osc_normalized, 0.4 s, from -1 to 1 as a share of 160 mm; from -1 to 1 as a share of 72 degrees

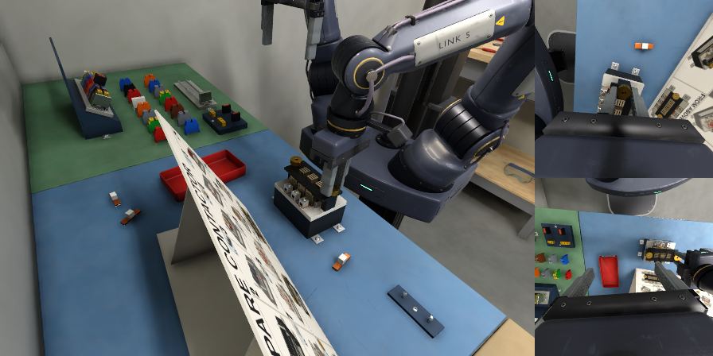R 363 -103 315, 0 0 -100, 0 100 0, 110. L 427 103 120, 0 0 -100, 100 2 0, 25. Camera 834 342 479, -55 -56 -61, -74 67 5

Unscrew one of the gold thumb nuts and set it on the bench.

[0.000, 0.000, 0.000, 0.000, 0.000, 0.000, -1.00, -0.002, 0.001, 0.001, 0.000, -0.001, 0.708, 0.63]
